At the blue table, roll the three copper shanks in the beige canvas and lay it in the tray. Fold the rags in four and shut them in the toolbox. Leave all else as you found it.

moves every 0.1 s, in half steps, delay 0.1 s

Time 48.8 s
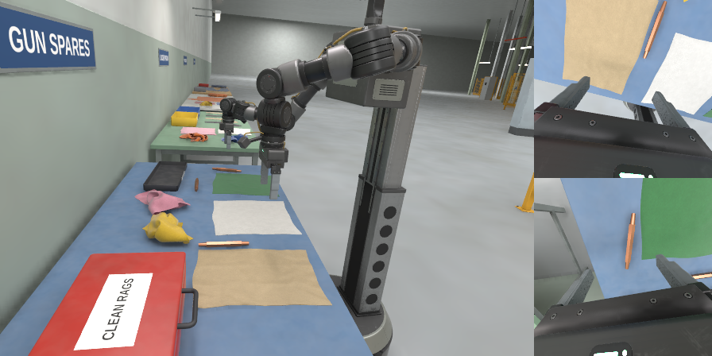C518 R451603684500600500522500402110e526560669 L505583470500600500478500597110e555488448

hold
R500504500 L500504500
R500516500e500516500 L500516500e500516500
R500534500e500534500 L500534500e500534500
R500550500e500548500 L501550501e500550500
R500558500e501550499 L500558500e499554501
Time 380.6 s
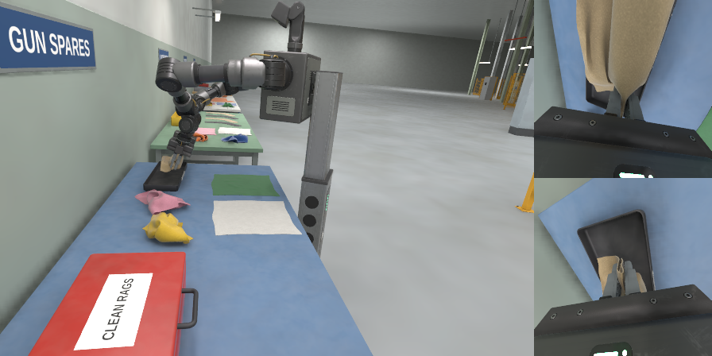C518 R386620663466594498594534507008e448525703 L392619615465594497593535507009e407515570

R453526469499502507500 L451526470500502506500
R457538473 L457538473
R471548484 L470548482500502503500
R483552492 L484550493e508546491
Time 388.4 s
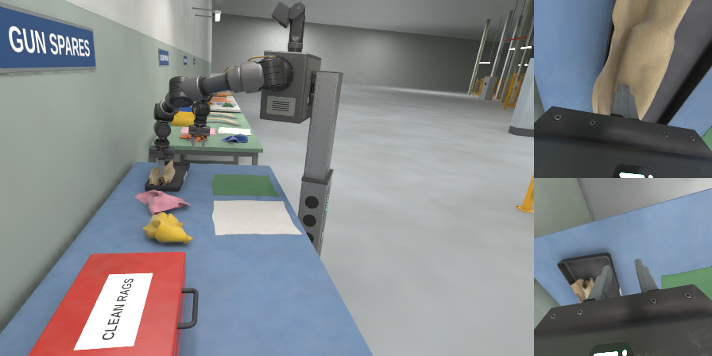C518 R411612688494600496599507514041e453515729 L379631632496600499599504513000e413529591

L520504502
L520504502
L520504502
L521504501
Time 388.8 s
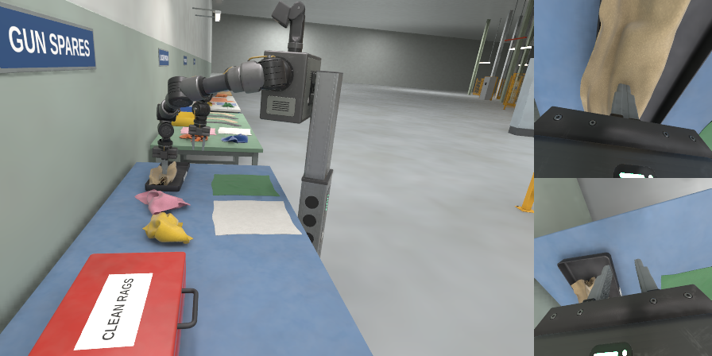C518 R411612688494600496599507514041e453515729 L383631633496600499599504513000e412529589

L523504502
L521504501
R500500500 L520504502
L520504502
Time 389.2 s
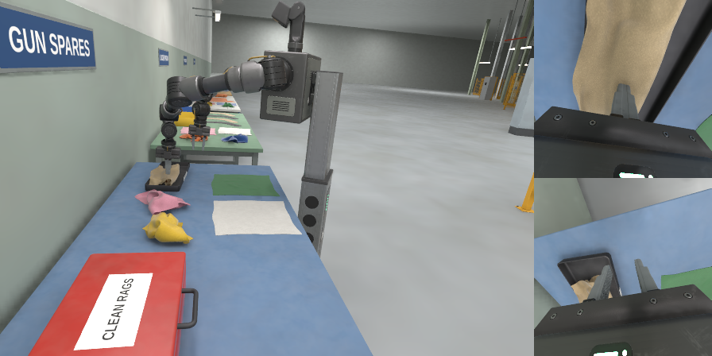C518 R411612688494600496599507514041e453515729 L386631633496600499599504513000e412529587

L520504502
L517504502
L510504501
hold
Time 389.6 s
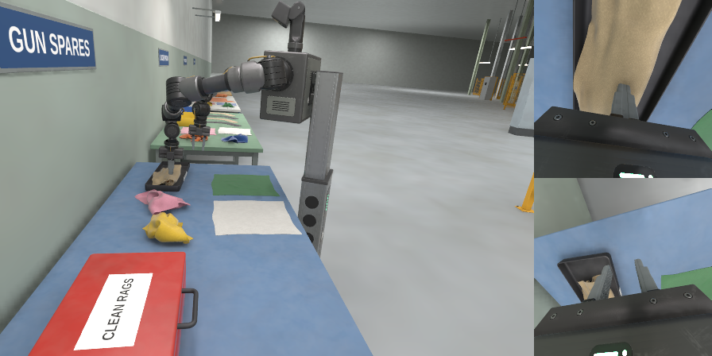C518 R411612688494600496599507514041e453515729 L389631633496600499599504513000e412529586

hold
hold
hold
L504504498
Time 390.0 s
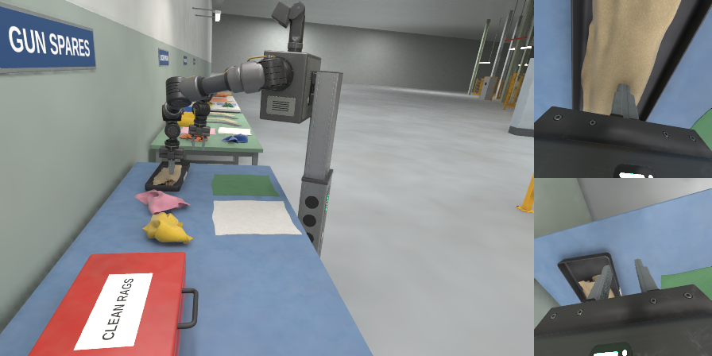C518 R411612688494600496599507514041e453515729 L389631633496600499599504513000e412529586

L508504500
L516504501
L520504502
L521506501
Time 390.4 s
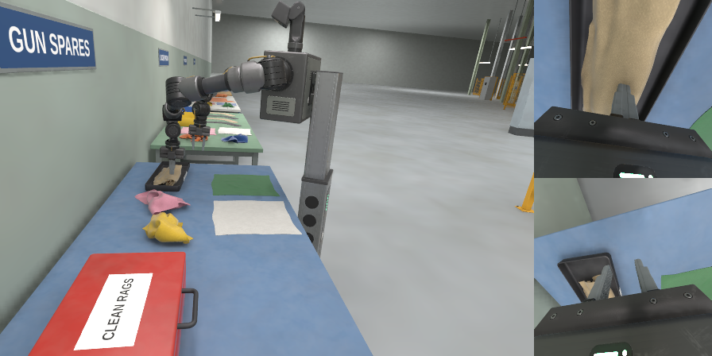C518 R411612688494600496599507514041e453515729 L391631634496600500599504513000e412529586

L518506501
L518506501
L518506501
L518504501
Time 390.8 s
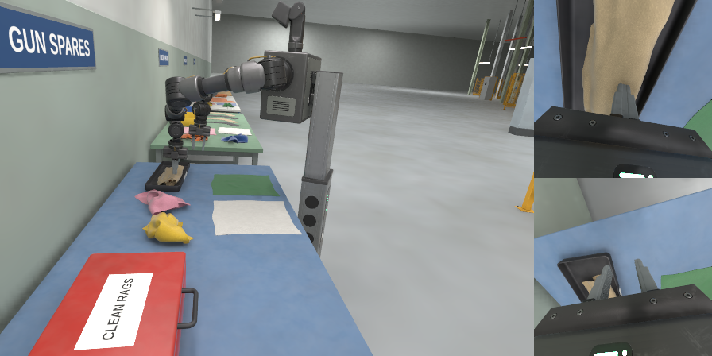C518 R411612688494600496599507514041e453515729 L395631634496600500599504513000e412529585

L518504501
L518506501
L518504501
L518504501
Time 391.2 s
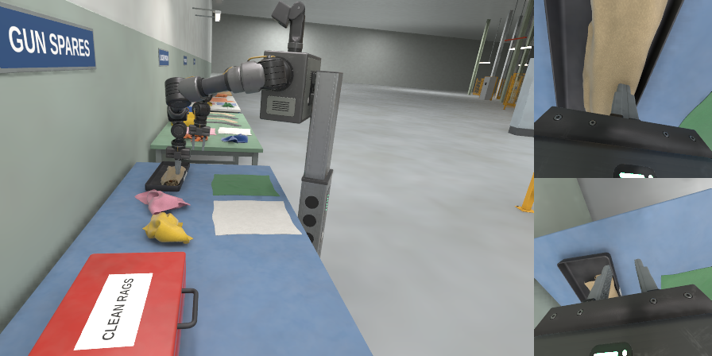C518 R411612688494600496599507514041e453515729 L398631635496600500599504513000e412530584

hold
L506504500
hold
hold
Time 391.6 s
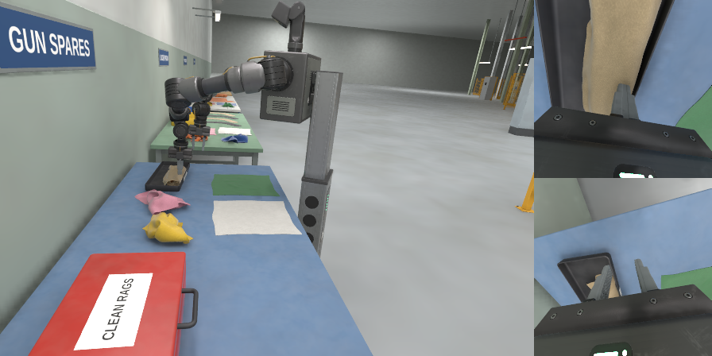C518 R411612688494600496599507514041e453515729 L399631635496600499599504513000e412530584

R511496503 L501480499500500500510
R526494505500500500497 L504456498500500500515
R545490510501504499500 L508436500500504497500
R565490516501510496500 L523430499500510497521
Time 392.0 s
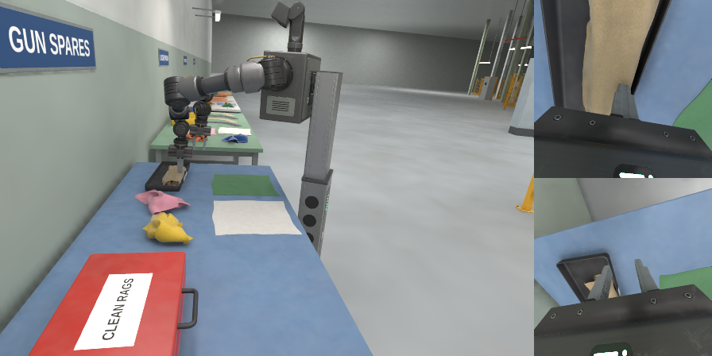C518 R414612688494600496599507514041e455514732 L400626635496600500599504513005e410526582

R581488522503516494500 L551432496500514497500
R591490526503518494500 L580438494500518497507e491464483
R597492526504520493500 L603450493500518494500e493458496
R600494526504520493500e526494545 L614462493500518494503e496458510
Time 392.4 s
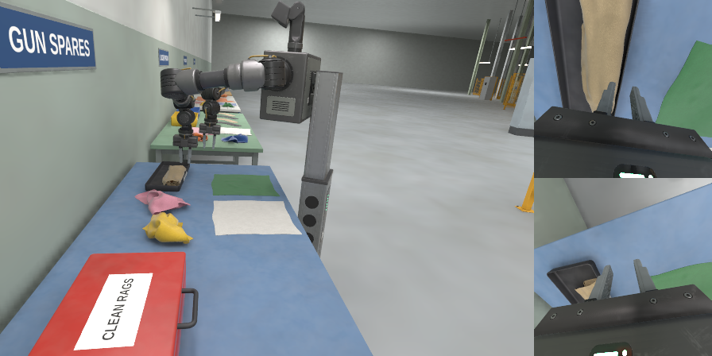C518 R430610692496600498600504504038e460513742 L411613634498600500600502503028e408518579

R600494523503518494497e526496542 L612478493498518496500e500476520
R597494520501516496500e529498542 L606488493500516497500e504488531
R597498518500514497500e528504538 L600494494500516497500e506492537
R597498515501514499500 L599494495499514499500e507494545
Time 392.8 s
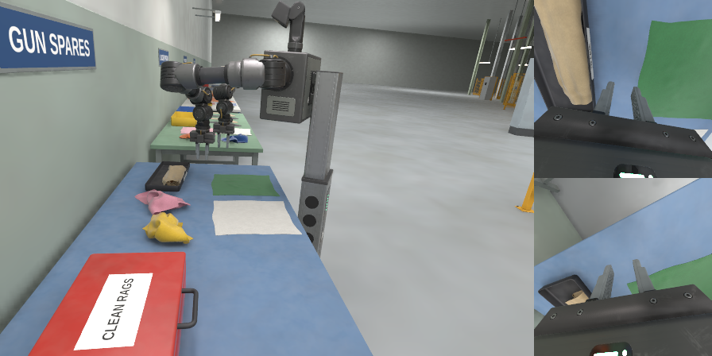C518 R449608697499600500600501492035e465513750 L432609633500600500600500492031e409514584

R598496511500514500500 L599496495499514499500e513486562
R598496508499514499500 L603498493499514499503e516488570
R598498505499514499500e510502513 L603498493500514500500e521498573
R596500504501514499500e497496500 L602498492500514500500e526516577
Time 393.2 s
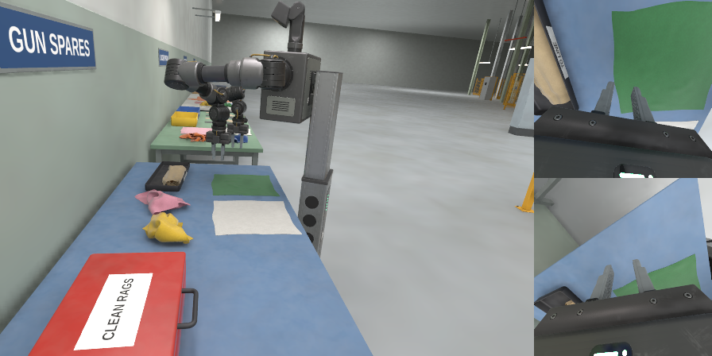C518 R470608699499600499598500481035e470514755 L454608631500600500598500481034e412512597

R579498501501510499500e493498493 L582498495500512500500e526514569
R558498500501508499500e496504493 L561500494500508497500e522502557
R530500501e499504499 L532500498e514494535
R511500500 Le506490514
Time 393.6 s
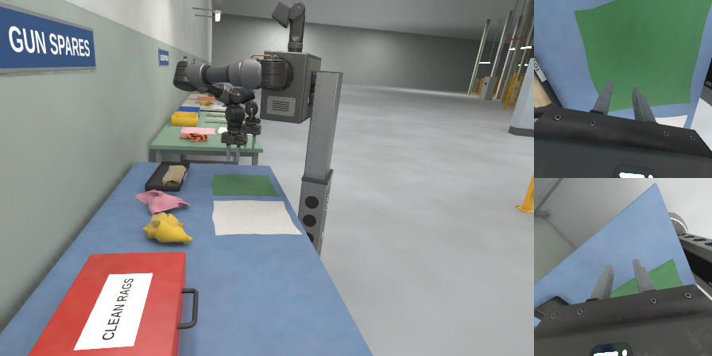C518 R482607699500600500597500475035e468514753 L467608630500600500597500476034e416513608

L501500501500500500500
R499500499
L499500499
B497500504
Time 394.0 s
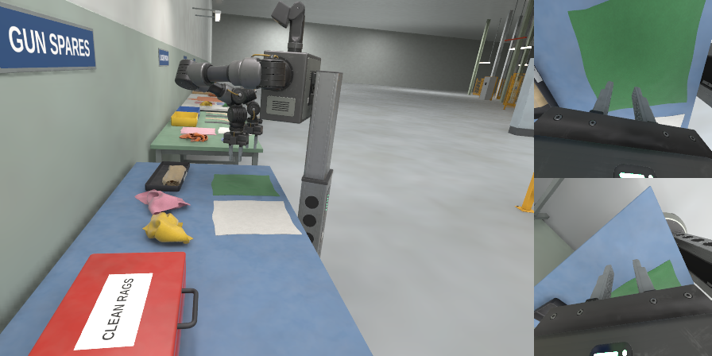C518 R482608699500600500597500475035e468515753 L467608630500600500597500476034e417513609

B489500514
B478499530
L504498496 B467499547
R504496493 B457498560
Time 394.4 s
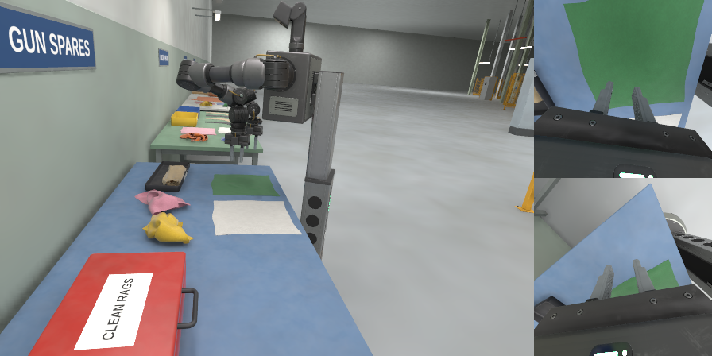C518 R484608693500600500599500483035e466515745 L474608623501600500599499483034e426513598

R504496493 L507498493 B450497568
B447496574
B446496574
B448497570
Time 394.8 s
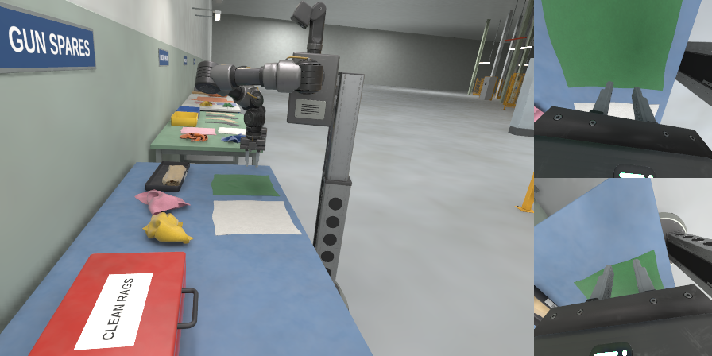C518 R492608675500600500600500504035e464515723 L497608605500600500600500504034e455513571

B453497561
B462498552
B472499539
R494502503499500499500 L493502502 B483499522
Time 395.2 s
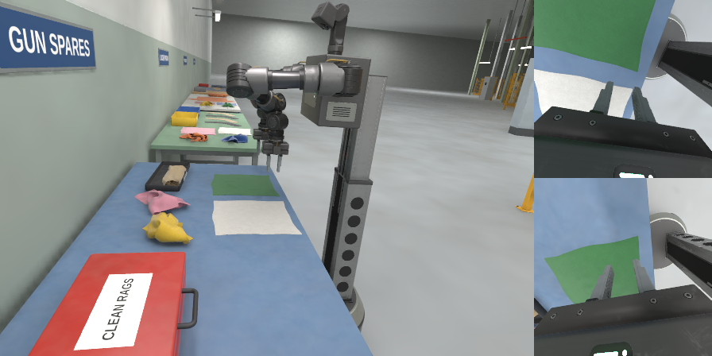C518 R502607664499600500598501519035e465515707 L518608595500600500598500519034e480513555

L492502503
R496502504
hold
hold
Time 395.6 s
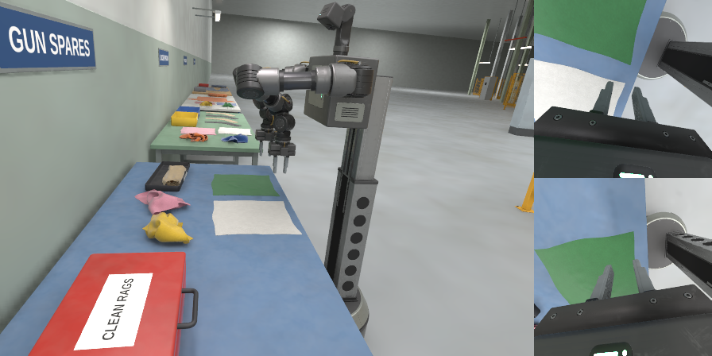C518 R502608664500600500598500520035e466515707 L519608595500600500598500521034e483513554

hold
hold
hold
hold
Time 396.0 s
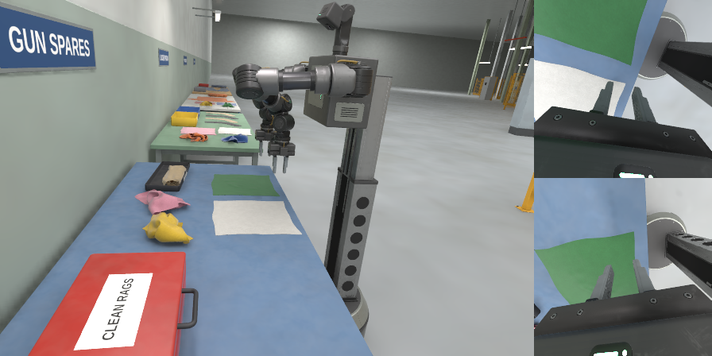C518 R503607664500600500598500520035e466515706 L519608595500600500598500521034e483513554

R503512506 L497512509
R507524510500502500497 L496524516500502500500
R510540515500504500500 L495540526500504500500
R512550520500504500500 L492550531500506500500
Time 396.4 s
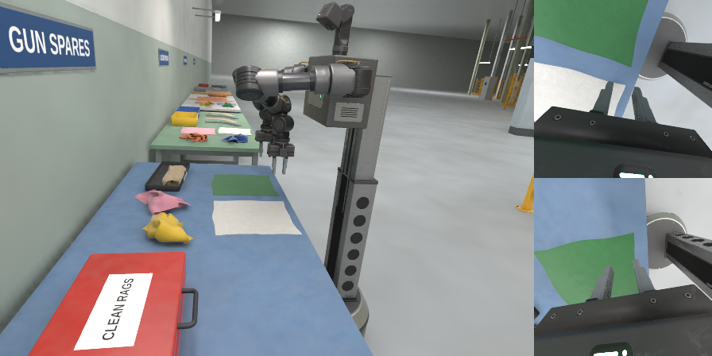C518 R503610665500600500598500520032e467519709 L518611597500600500598500520034e483516555

R509558520500504500500 L492556531
R509560517500504500500 L493558524500504500497
R506560511500504500500 L496558516500506500497
R506560506500504500500 L497560509
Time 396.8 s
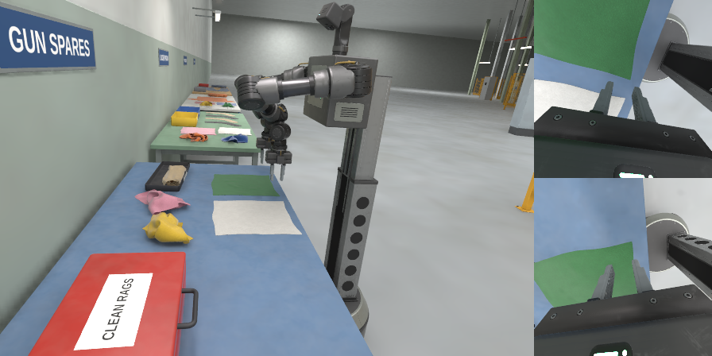C518 R505623669500600500599500517032e472530714 L517623603501600500599500516031e485527558

R501560501 L499560504
R500560500 L500560503
R500548500e516532507 L500548500
R500534500e510520501 L501536499
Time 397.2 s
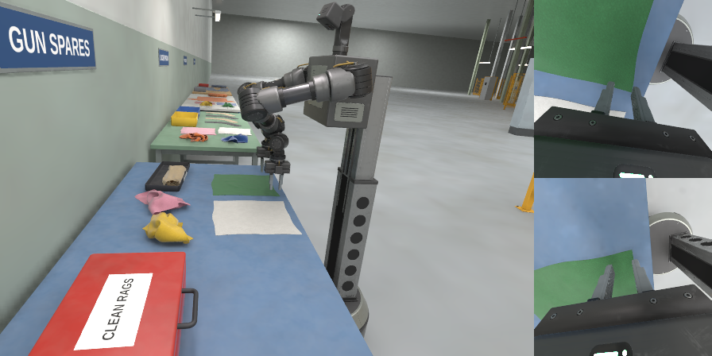C518 R505634669501600500599499516032e476538717 L516633603501600499599499515031e488536558

R500518500 L500518500
Le504512496
hold
hold
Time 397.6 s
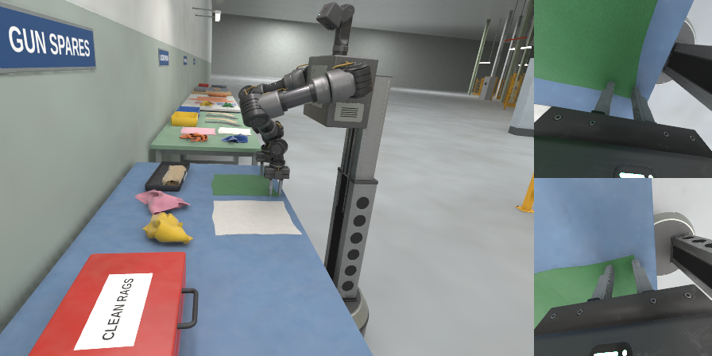C518 R505637669500600500599500516032e476540717 L517637603500600500599500515031e489538557

hold
hold
R501502499 L501502499
R501504499 L501504499
R500506500 L500506500
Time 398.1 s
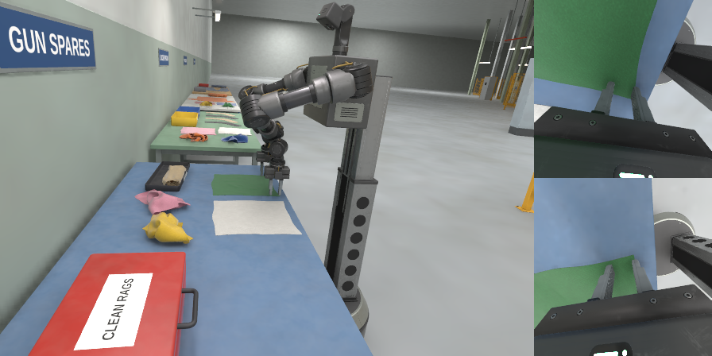C518 R505637669500600500599500516032e476540717 L517637603500600500599500515032e489539557

L500506500
hold
R500504500500500500493 L499504499500502500494
R497504500 L496504499
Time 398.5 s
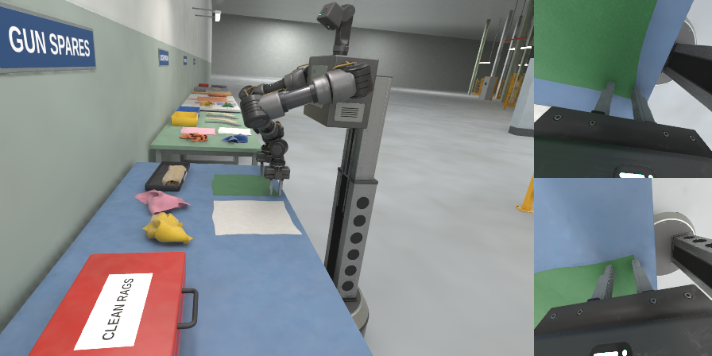C518 R505637669500600500599500516027e476540717 L517637603500600500599500515031e489539557

R496504499500500500490 L493504499500500500490
R493504499 L493504499
R493504499500500500494 L493504499500500500495
R490504499 L493504499
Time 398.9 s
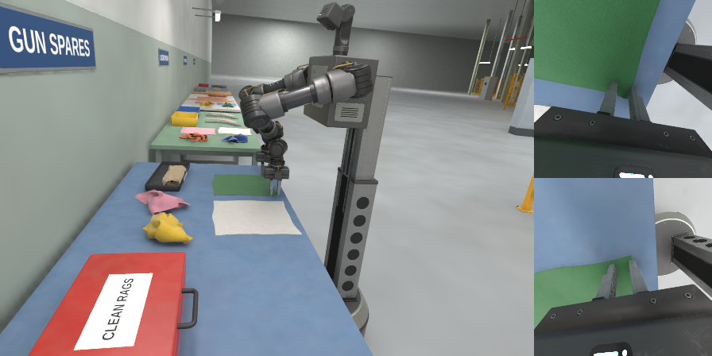C518 R505637669500600500599500516017e476539717 L516637603500600500599500515017e489538557

R492504500500500500495 L491504497500500500495
R492504500 L491504497
R493504499500502500496 L491504497500500500496
R492504500 L493504499
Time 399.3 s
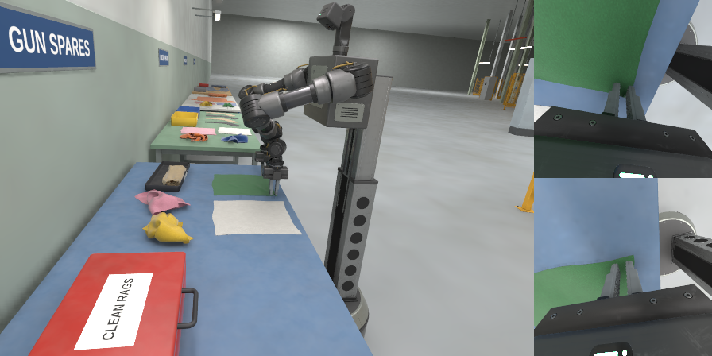C518 R503637668500600500599500516008e476539717 L515637603500600500599500515011e489538556

R492504500500500500497 L493504499500500500495
R492504500 L491506497500500500495
R494504500 L491506497
R493506499 L491504497
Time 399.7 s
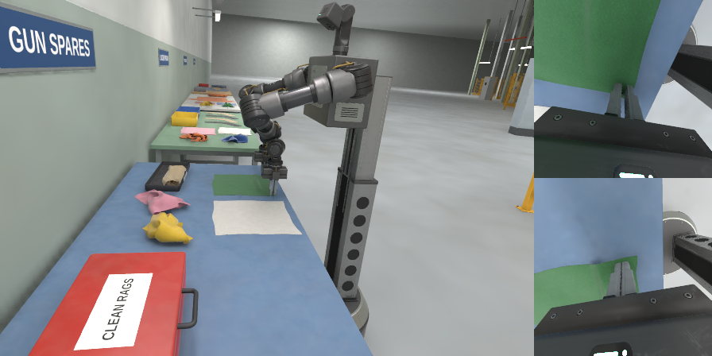C518 R502637668500600499599500515001e476539718 L513637603500600500599500514008e489538555

hold
R494504500
hold
hold
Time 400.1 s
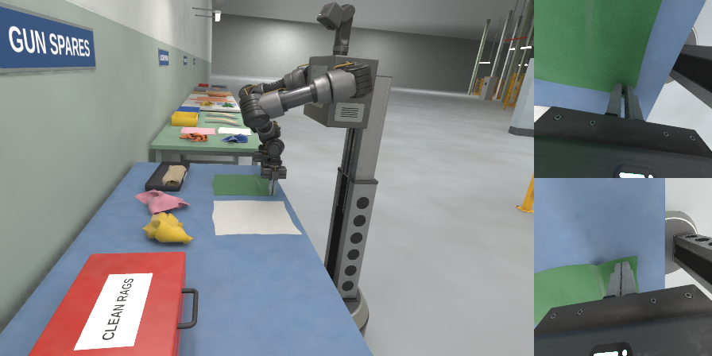C518 R502637668500600499599500516001e476538717 L513637603500600500599500515008e488538555

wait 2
R499496501500500500507
R499492501500500500517
R499490501
R500488500500500500522 L499506499
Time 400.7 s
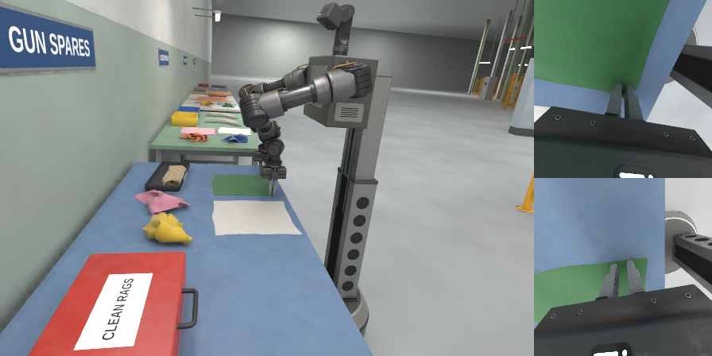C518 R501636668500600499599500516018e476538718 L513637603500600500599500515008e488538555

R499490499
R496494499501500501514
R496498499
hold
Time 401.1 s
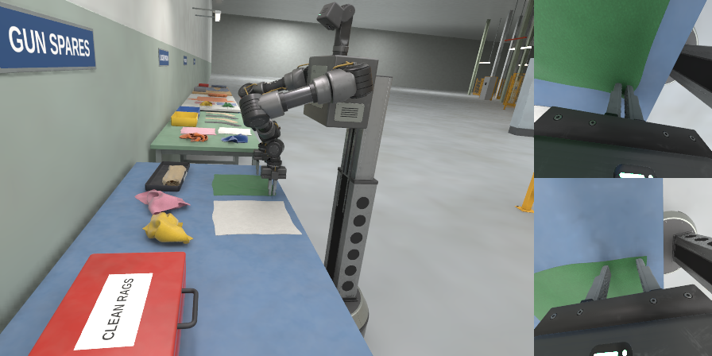C518 R501634668500600500599500516046e475537717 L513637603500600500599500515008e488538555

hold
hold
R506500497
R511500494
R517500491500502497500
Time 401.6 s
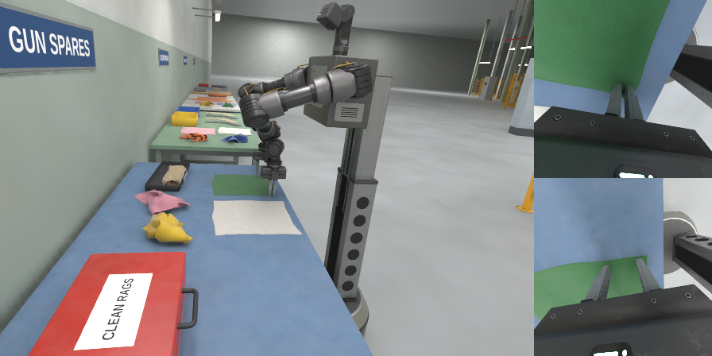C518 R502634668499600500599501516046e475537716 L513637603500600500599500515008e488538555

R518502490
R514506491
R507508496
R503510500
